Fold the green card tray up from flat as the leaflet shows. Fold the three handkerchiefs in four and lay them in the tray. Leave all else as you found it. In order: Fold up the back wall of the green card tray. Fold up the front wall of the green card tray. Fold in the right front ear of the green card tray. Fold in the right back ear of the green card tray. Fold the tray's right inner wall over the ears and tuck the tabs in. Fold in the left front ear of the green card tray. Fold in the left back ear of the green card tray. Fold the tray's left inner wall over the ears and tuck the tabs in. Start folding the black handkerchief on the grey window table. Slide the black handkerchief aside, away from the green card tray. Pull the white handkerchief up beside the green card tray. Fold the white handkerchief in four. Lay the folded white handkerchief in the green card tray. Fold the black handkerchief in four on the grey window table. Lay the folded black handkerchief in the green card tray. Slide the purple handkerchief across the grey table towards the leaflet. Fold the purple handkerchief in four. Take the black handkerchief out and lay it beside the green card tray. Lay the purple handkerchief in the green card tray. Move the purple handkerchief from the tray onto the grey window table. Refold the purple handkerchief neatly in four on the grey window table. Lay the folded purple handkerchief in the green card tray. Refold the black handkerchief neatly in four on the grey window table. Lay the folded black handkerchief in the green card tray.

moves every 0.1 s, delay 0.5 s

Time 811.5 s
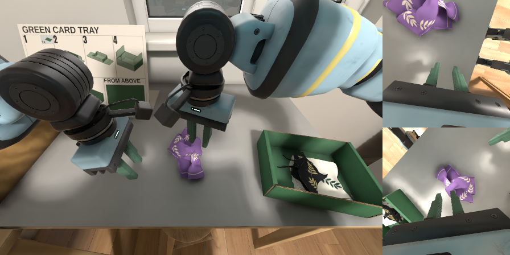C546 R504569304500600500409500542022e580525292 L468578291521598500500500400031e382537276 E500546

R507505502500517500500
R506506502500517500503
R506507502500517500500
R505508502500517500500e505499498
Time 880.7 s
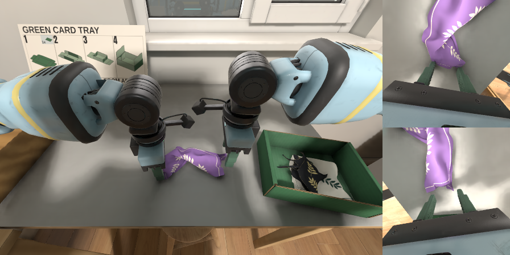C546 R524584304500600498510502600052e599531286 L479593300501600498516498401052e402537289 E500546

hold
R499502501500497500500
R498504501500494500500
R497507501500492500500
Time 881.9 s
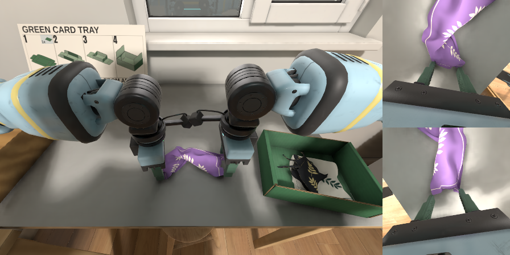C546 R523588301500600498503502600059e598533287 L479593300501600498516498401052e402537289 E500546

hold
R500501501 L500504500
R500504501 L500507500
R500507500 L500509500
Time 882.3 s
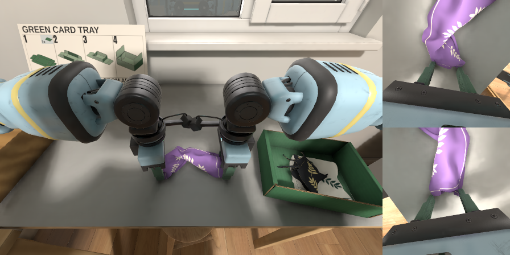C546 R523592301500600498502502600059e598534287 L479593300501600498516498401052e402537289 E500546

R500509500 L500510500
R500510500 L500511500
R500511500 L500512499
R500512500
L500512500
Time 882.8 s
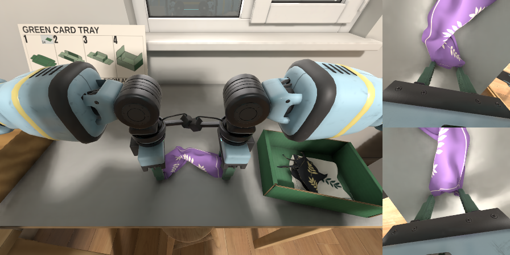C546 R523592301500600499502501600059e598535287 L479593300501600499516499401052e402537289 E500546

hold
hold
hold
R500513500 L500513500498501501500
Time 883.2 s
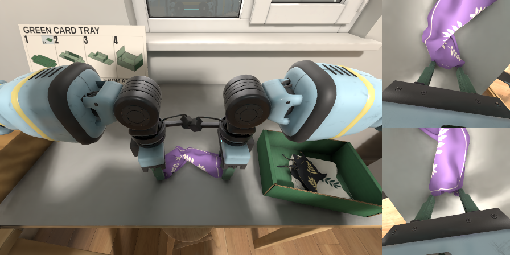C545 R523592301499600500502500600059e598535288 L479593300501600500516500401052e402537290 E500546

R500513500499500499500
hold
hold
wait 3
R501513500499499499503 L499514499498501501503
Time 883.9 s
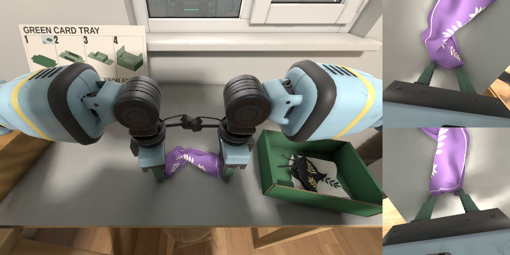C545 R522592301499600500502500600059e598535288 L479593300501600501516501401052e402537290 E500546

R501513500499499499503 L498513499498502501500
R502513500499500499506 L497513500498504501506
R503513500 L495514500498505501500
R503514500499499499506 L494513501498505501505
R504514499 L494514501498504502500
R504513499499500498505 L494514501498504502506
R505513499 L493514501498504502500
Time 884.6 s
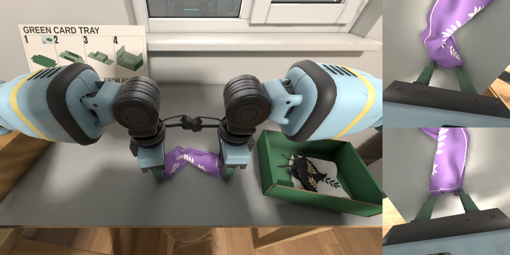C545 R522592301499600500502500600059e598535288 L479593300501600501514501401059e402537290 E500546

R505514499499500498505 L493514501498504502506
R505514499 L493514501498503503500
R505514499 L493514501498503503504
L493514501
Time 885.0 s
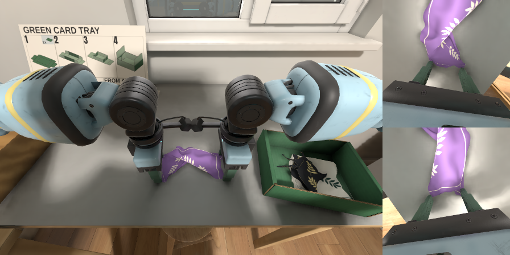C545 R523592301499600500501500600071e599535287 L478593300502600501507501400069e400538289 E500546

hold
hold
L495514501498500503500
R505514500499499498503
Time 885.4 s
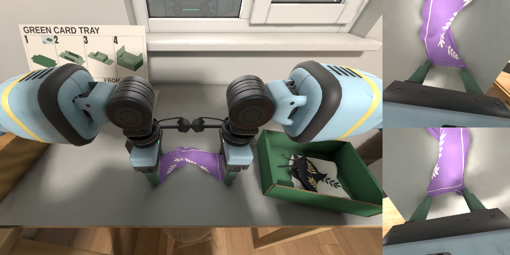C545 R523592301499600500501500600076e600535287 L477593300502600501502501400077e399538288 E500546

R507514500 L494514501
R507514500499499498505 L492514501498500503505
R507514500 L492514501498501503500
R507514500499500497504 L492514501498501502505
R507514500 L492515500
R507514500499499498504 L493514500498500503504
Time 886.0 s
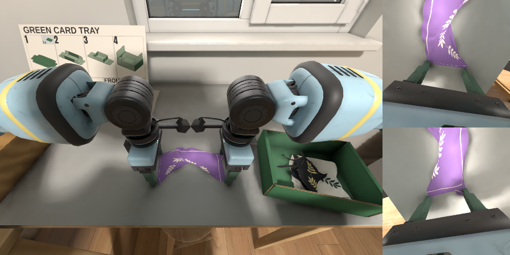C545 R524592301498600500501500600078e600536287 L476593301502600501500501400078e399538288 E500546

R507514500 L492514500
R507514500499499498504 L492514500498501503505
R507514500 L492515500
R507514500499499497504 L492515500498500503504
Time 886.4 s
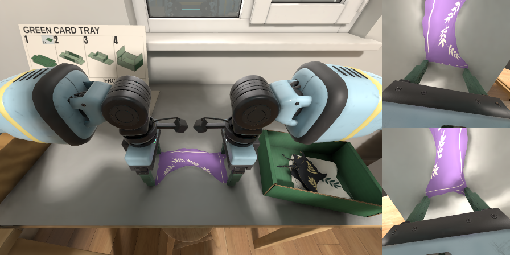C545 R525592301498600500500500600086e601536286 L475593301503600501498501400086e397538287 E500546

R507514501 L491514500
R507514501499500498503 L492515501498500503504
L492515501
R506514500
